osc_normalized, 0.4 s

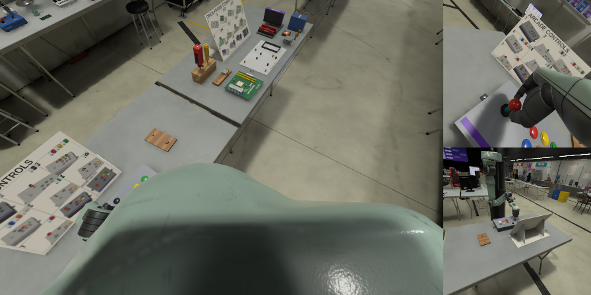R 260 388 916, 0 0 -100, 56 83 0, 15, tips 15 32 148, 21 78 150, 8 54 76, -13 52 67. Base. Camera 91 -18 1616, 44 -14 -89, -30 -95 0

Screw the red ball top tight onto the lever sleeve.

[0.001, 0.004, 0.003, -0.006, 0.002, 0.186, 0.72, -0.077, -0.149, 0.039, -0.015, 0.139, 0.040, 0.000, 0.000, 0.000, 0.000, 0.000, 0.000, 0.000, 0.000, 0.000]
